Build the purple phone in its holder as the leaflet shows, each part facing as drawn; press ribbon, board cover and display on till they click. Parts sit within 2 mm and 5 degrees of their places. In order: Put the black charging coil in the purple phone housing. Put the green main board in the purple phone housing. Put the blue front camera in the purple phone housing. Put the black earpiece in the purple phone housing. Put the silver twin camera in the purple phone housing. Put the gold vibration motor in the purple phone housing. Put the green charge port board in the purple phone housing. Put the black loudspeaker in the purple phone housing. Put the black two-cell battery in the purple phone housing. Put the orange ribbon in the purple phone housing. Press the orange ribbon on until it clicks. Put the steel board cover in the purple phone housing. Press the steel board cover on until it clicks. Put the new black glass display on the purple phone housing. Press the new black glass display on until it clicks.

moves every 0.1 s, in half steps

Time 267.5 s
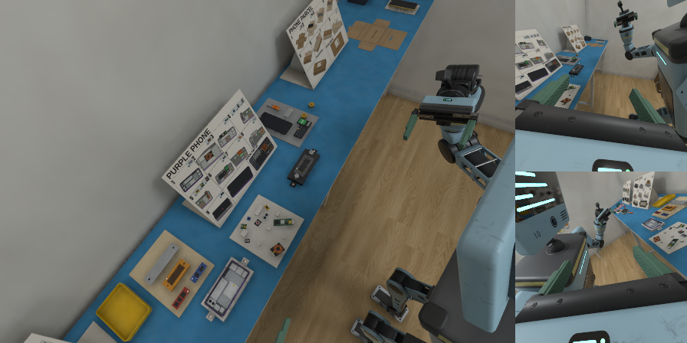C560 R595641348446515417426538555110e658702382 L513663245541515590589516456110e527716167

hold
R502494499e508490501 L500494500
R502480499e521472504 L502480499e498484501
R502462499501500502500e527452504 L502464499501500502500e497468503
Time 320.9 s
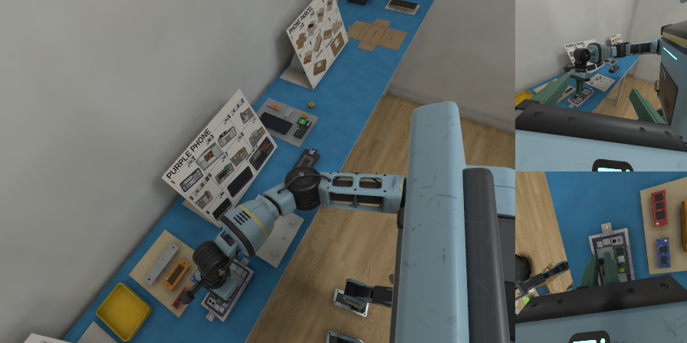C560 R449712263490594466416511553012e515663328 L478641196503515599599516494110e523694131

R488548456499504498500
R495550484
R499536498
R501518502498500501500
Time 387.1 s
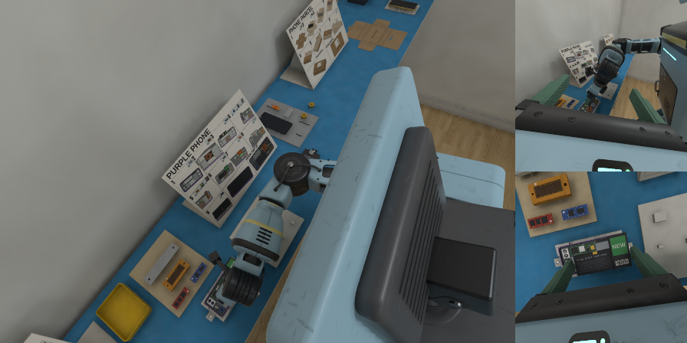C560 R457709280469593521555499584101e509654337 L458641221518515597597516480110e492694149

R474550446
R487556474
R496550495
R500532503
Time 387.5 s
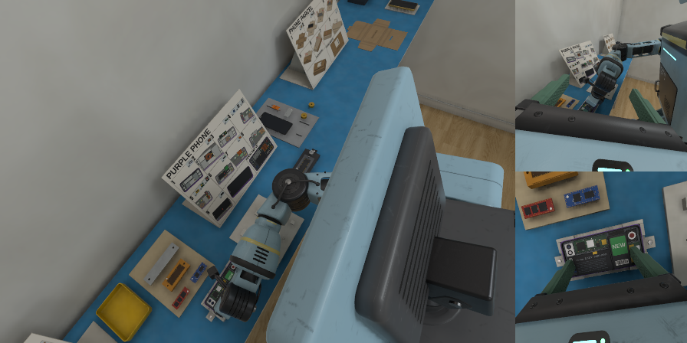C560 R453720273469593521554499584101e507660328 L458641221518515597597516480110e492694149

R500514503
hold
hold
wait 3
R500504500
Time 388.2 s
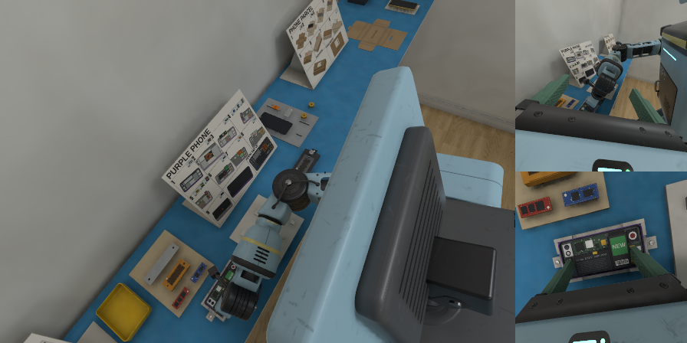C560 R453722273469593521554499584101e508661328 L458641221518515597597516480110e492694149

R501508502
R501508502
R500504500
hold
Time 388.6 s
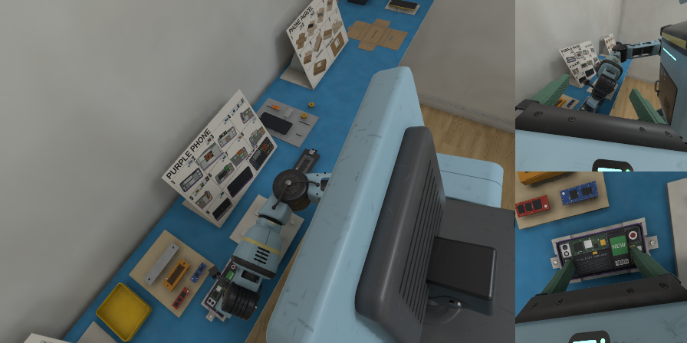C560 R453723273469593521554499584101e508661328 L458641221518515597597516480110e492694149

hold
hold
R500500500500502500504
hold
R500498500500500500500
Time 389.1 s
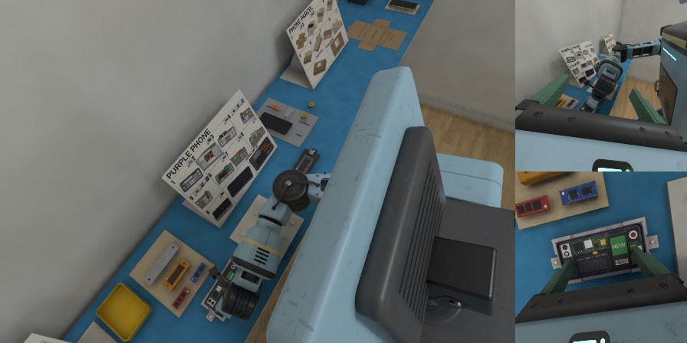C560 R453723273469593521555499584105e508662328 L458641221518515597597516480110e492694149

R500494500
R500494500
hold
hold
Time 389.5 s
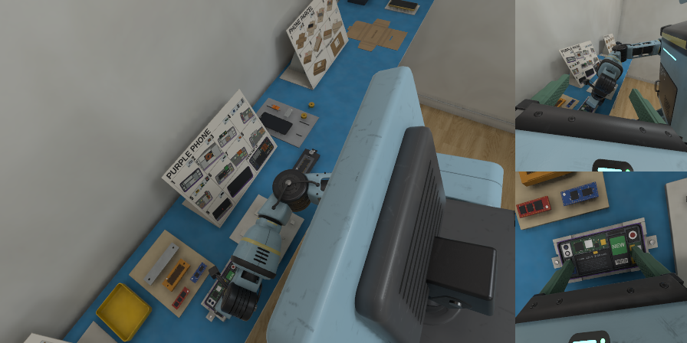C560 R453722273469593521555499584105e508661328 L458641221518515597597516480110e492694149

R500484500500500500460
R501464502500500500460e496474508
R503442510500500500460
R506428526500500500460
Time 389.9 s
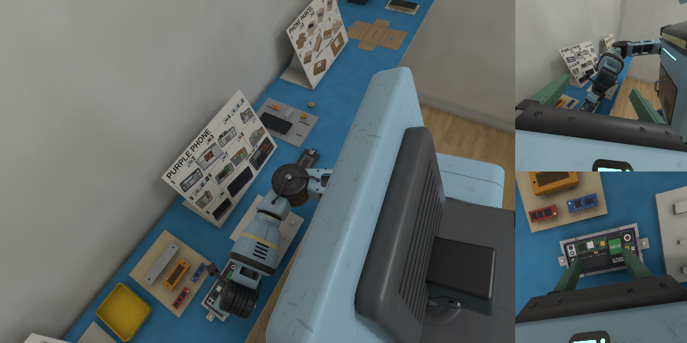C560 R454713275469592521555499584066e507657330 L458641221518515597597516480110e492694149

R512434557500500500467
R521452583501500502500
R525466598
R528472598501500502500
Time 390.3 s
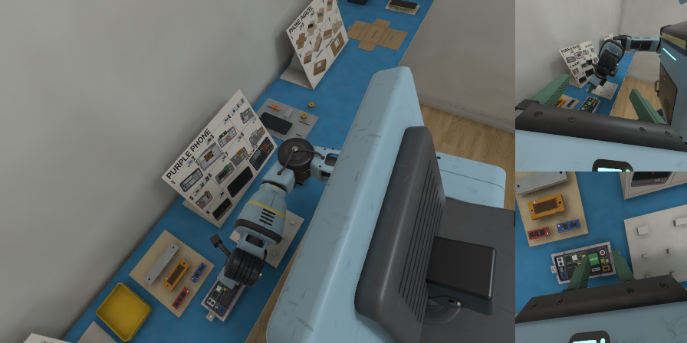C560 R458703292467592522555500584041e511650346 L458641221518515597597516480110e492694149

R532478600501500502500
R536482599501500502500
R541488598501502502500
R544492598501502502500e567488582
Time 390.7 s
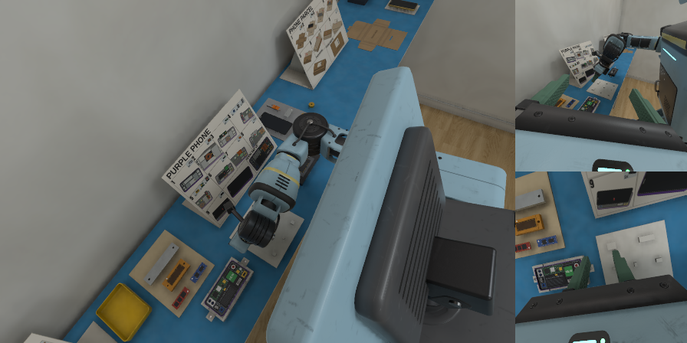C560 R465700311466591522555500584041e522648366 L458641221518515597597516480110e492694149

R546496599501500502500e574488579
R548498595501500502500e579492572
R550500596501500502500e585496567
R550500596501500502500e592496562
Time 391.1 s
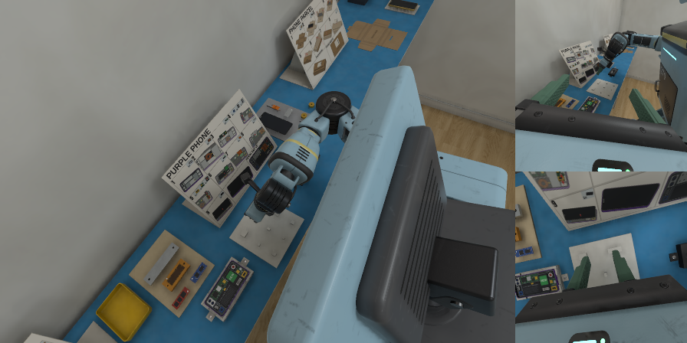C560 R476699332464591523555501584041e540646382 L458641221518515597597516480110e492694149

R548500595501500502500e592496554
R548500595501502502500e599496549
R548500595501502502500e604498542
R548500595503500503500e607496534
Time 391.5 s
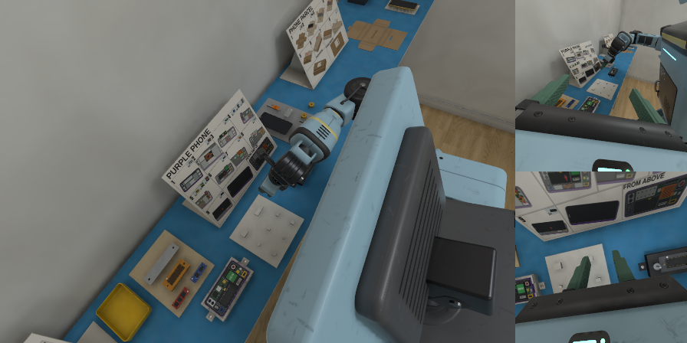C560 R487699355463590524555501583041e562646393 L458641221518515597597516480110e492694149

R551500595e612496528
R548498595501500502500e606496517
R547500596501500502500e603496509
R544502598e598496503
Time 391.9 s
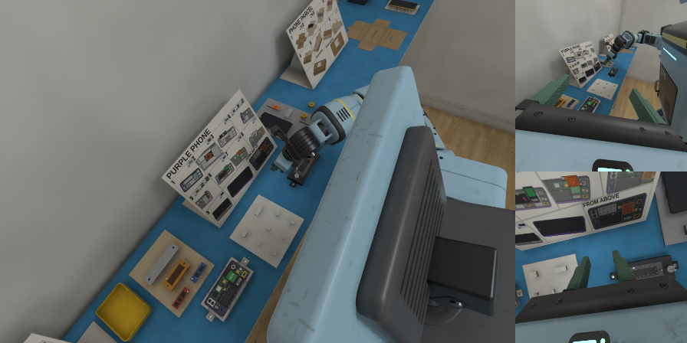C560 R497699373462589525555501584041e585645398 L458641221518515597597516480110e492694149

R539504599501502502500e586496498
R533504602503502503500
R526506605
R517506607500500503500
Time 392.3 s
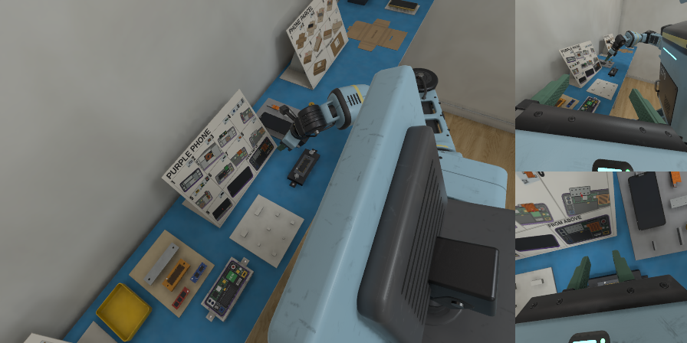C560 R504700395461588526555500583041e601644397 L458641221518515597597516480110e492694149

R509508606500500503500
R503510606503500503500
R496512606
R490512606503502503500
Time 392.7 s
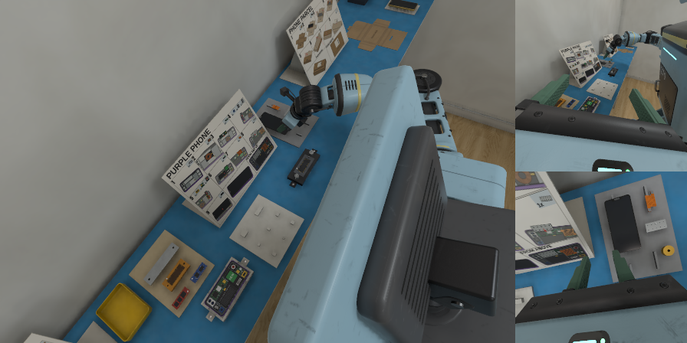C560 R505702422459587526555501583041e604645396 L458641221518515597597516480110e492694149

R487514605
R487512605501500504500e464502506
R485512605e455502505
R484512608503500503500e447506504
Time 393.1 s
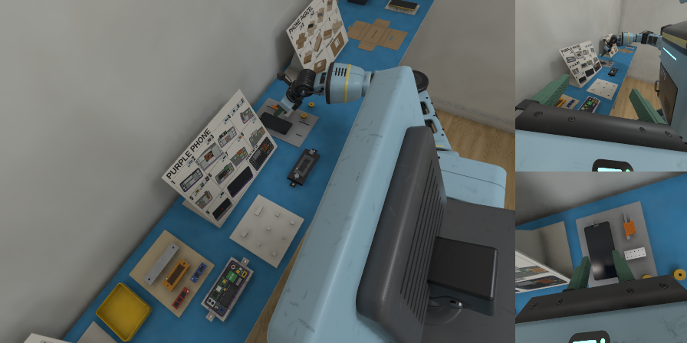C560 R503705442457587526556502583041e596646397 L458641221518515597597516480110e492694149

R485514602
R486516601503502503500
R487526585
R488542568
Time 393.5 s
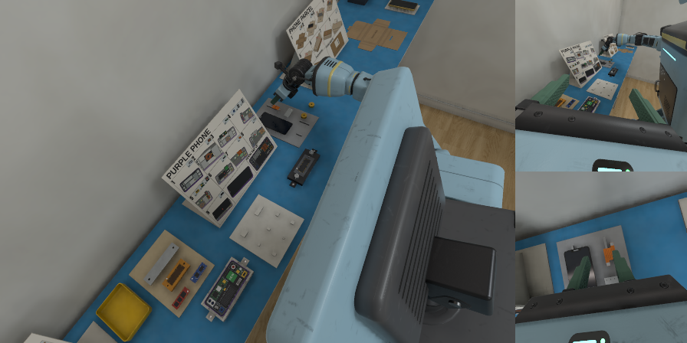C560 R500710465456586528556502583041e581650397 L458641221518515597597516480110e492694149

R490552542
R494556515
R497544500501500502500
R499526498
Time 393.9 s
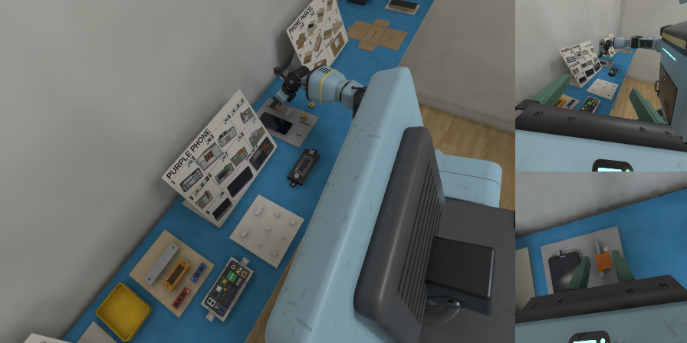C560 R499720468456585528556502583041e572656395 L458641221518515597597516480110e492694149

hold
hold
hold
R500502500
hold
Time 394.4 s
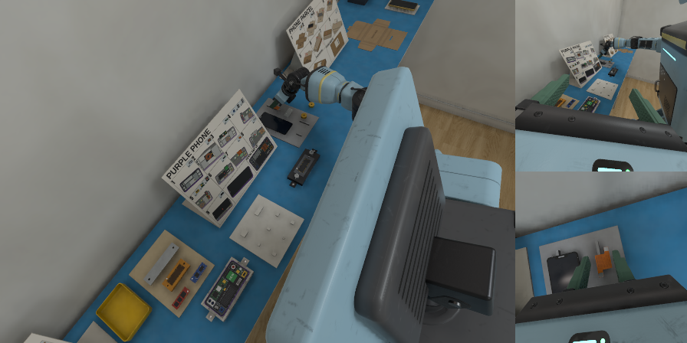C560 R499721468456585528556502583041e571657395 L458641221518515597597516480110e492694149

hold
hold
R500510500498500501494
R502522499
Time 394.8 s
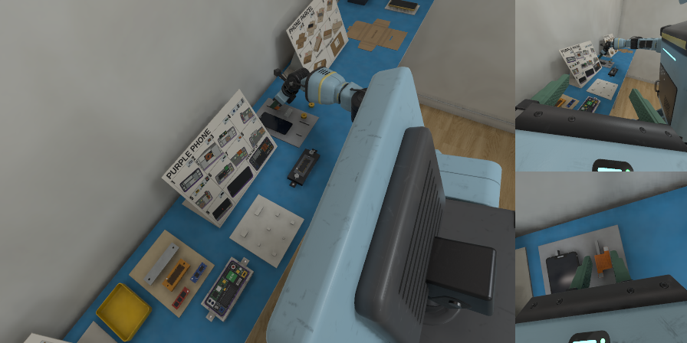C560 R499723468455585528556503583035e570657395 L458641221518515597597516480110e492694149

R500528500498498501500
R497524500
R499516498
hold
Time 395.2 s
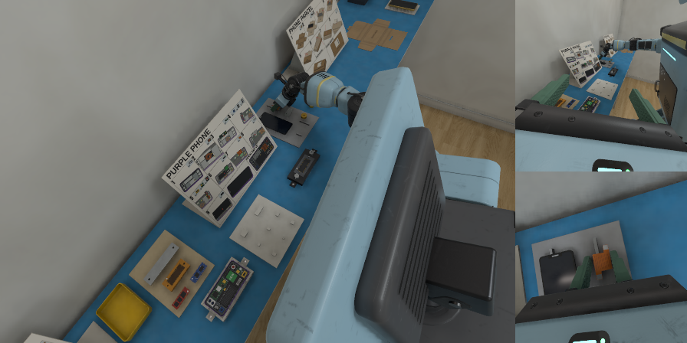C560 R499726468454585527555503583035e568660393 L458641221518515597597516480110e492694149

R500504500
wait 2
R500504500499500498497
hold
R499504498498500501497
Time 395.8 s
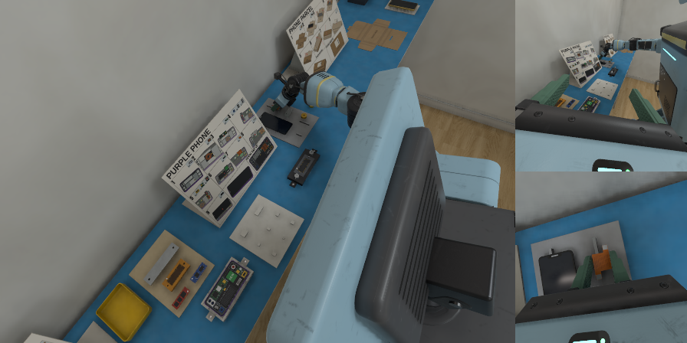C560 R499726468455585527555503583029e568660393 L458641221518515597597516480110e492694149

hold
R500504500500500500497
hold
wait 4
R500502500
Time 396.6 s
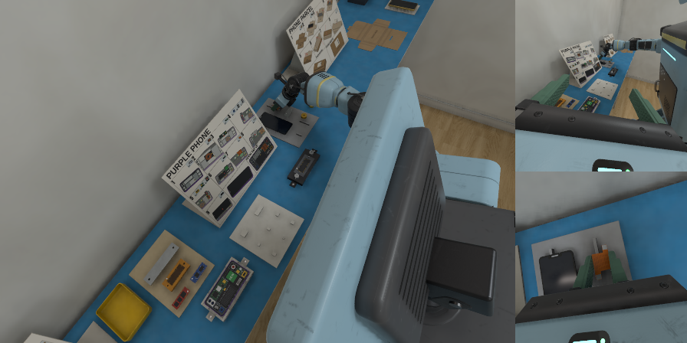C560 R499726468454585527555503583027e568660393 L458641221518515597597516480110e492694149

R500500500
R500498500
R500494500499500498497
R501480502
